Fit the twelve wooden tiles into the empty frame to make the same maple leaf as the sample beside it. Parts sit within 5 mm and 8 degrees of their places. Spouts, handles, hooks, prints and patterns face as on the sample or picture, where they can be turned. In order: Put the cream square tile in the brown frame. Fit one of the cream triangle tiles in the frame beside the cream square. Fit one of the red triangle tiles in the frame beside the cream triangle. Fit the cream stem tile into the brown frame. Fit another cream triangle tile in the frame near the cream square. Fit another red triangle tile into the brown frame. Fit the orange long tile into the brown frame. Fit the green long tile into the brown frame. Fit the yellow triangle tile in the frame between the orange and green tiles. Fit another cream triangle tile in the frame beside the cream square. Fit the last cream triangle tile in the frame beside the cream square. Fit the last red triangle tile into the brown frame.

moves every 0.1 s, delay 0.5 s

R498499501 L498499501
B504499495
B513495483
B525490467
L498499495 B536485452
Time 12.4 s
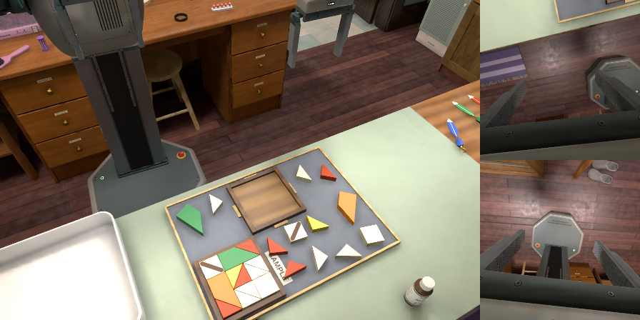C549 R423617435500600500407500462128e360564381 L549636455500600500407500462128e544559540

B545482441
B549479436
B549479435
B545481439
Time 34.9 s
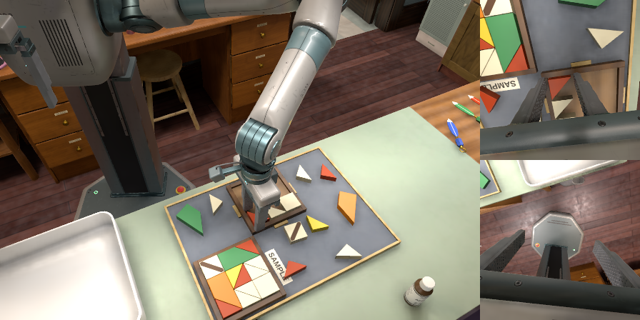C549 R388617387500600500400500496128e310564357 L507687364500600500456500590051e539576431

L527482491500504500500
L543491486500506500505
L555497482500507500500
L554500482500507499500
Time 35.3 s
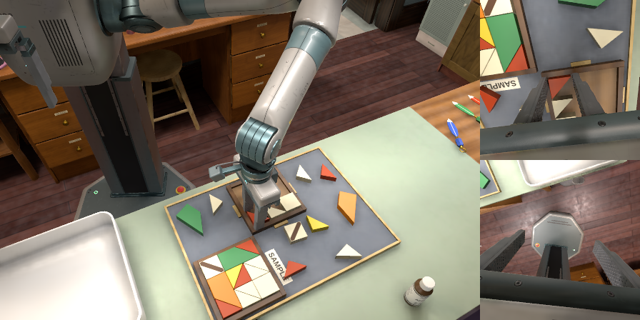C549 R388617387500600500400500496128e310564357 L507686364500600500456500590046e539576431

L544501485500506499500
L529505491
L514514496499502499500
L505519499
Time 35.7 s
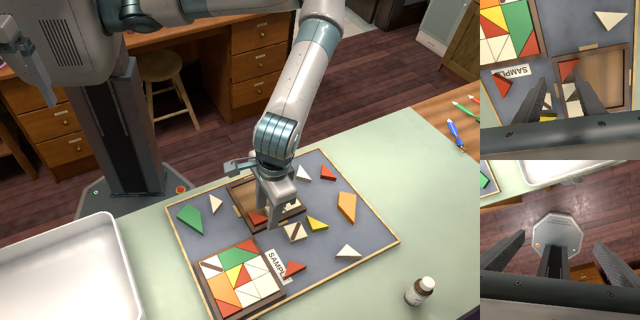C549 R388617387500600500400500496128e310564357 L517680360499600500461500592051e540577435

L501519501
L500513501
hold
hold
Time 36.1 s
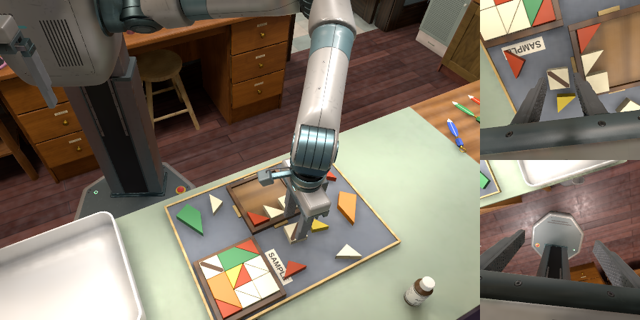C549 R388617387500600500400500496128e310564357 L531681356499600501466499594051e540578433

hold
hold
L499499501500500500486
hold
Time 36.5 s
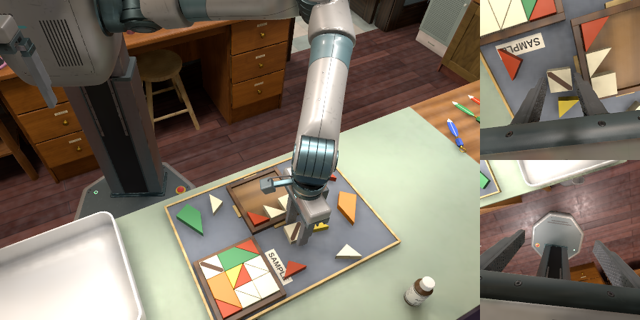C549 R388617387500600500400500496128e310564357 L532688355500600500467500594051e540580431

hold
hold
L496492504500496500492
L491479509500488500500
L482469517500475500500
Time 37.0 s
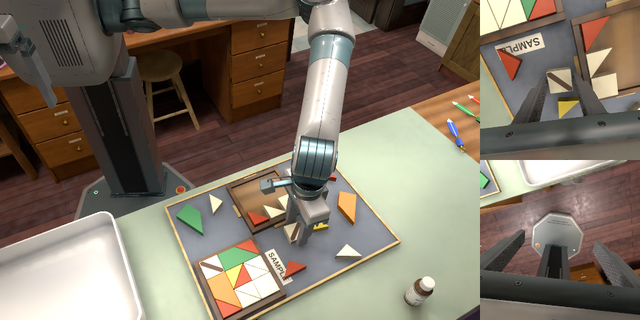C549 R388617387500600500400500496128e310564357 L532688355500600500467500594050e540580431

L473467525500461500500
L467474532501451500500e507502528
L465485535501446500500
L464493535501444500500
L464498535501443500500
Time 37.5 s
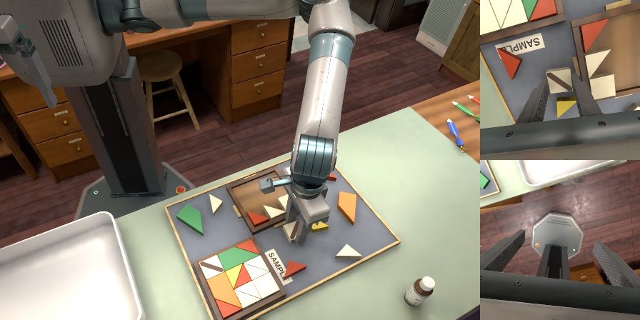C549 R388617386500600500400500496128e310564357 L532686356500600500463500593041e540580432

L463499535500443501500
L463503536500443501500
L464507536500445501500e505528518
L470510530501453501500e503522510
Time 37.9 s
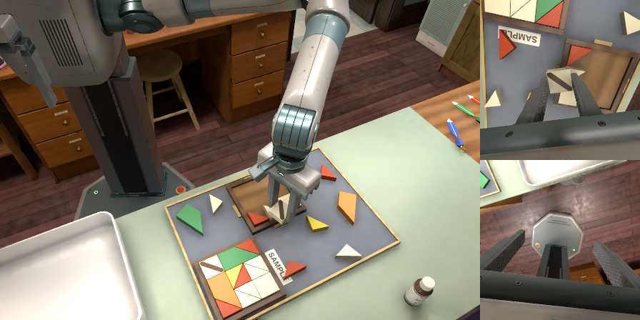C549 R388617387500600500400500496128e310564357 L522677365500600499423501563041e543580443

L477511523501465500500
L486507514501479500500
hold
hold
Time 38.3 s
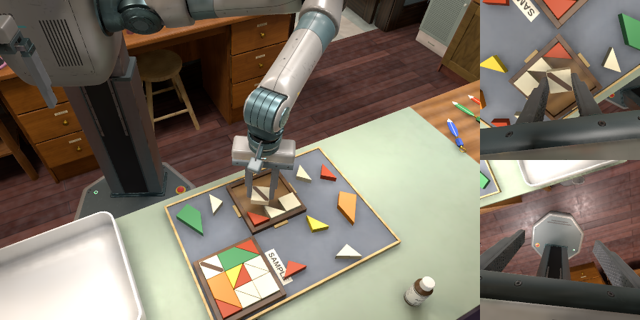C549 R388617387500600500400500496128e310564357 L510677376501600499400501503041e545587451

hold
hold
L500501501
L500504501
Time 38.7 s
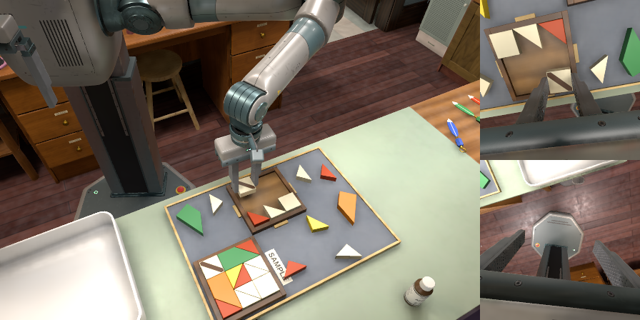C549 R388617387500600500400500496128e310564357 L502681385500600500409501458041e546593454

L500509501
L499511501
L498510502
L497507502
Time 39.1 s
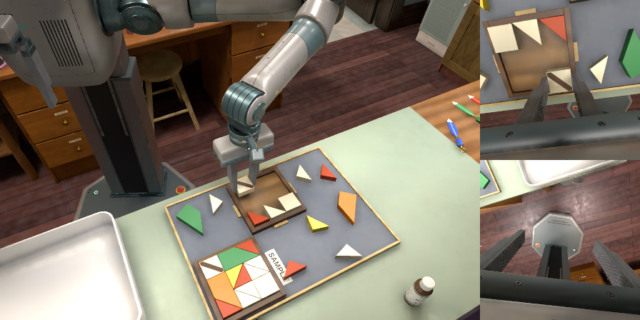C549 R388617387500600500400500496128e310564357 L501681385500600500410500456041e546593454

L497504502
hold
hold
hold
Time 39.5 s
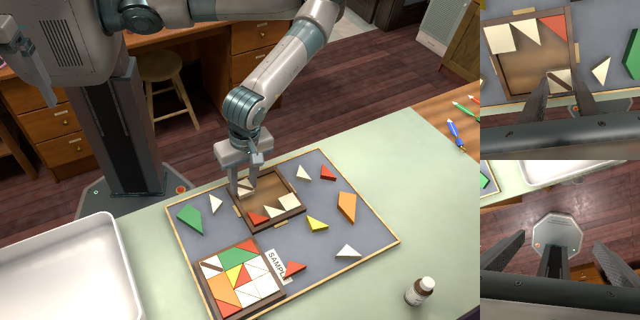C549 R388617387500600500400500496128e310564357 L501685385500600501410501456041e546592453

L499499502500500500510
L499499502500500500505
hold
hold
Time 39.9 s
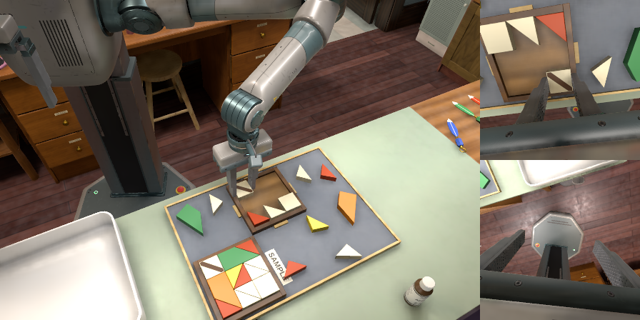C549 R388617387500600500400500496128e310564357 L501686385500600500410500456041e546591451

L500497501
L500488501
L498479500
L492480497499503500500
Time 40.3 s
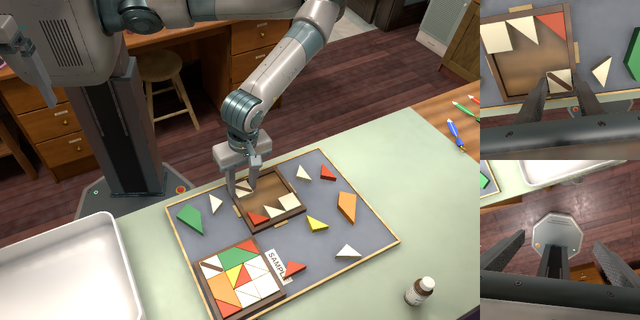C549 R388617387500600500400500496128e310564357 L501686385500600500410500456047e546591451

L484487493500507500493
L472495485500512500500
L462498479500516500500
L460499478500516500500
L466501483500514501500
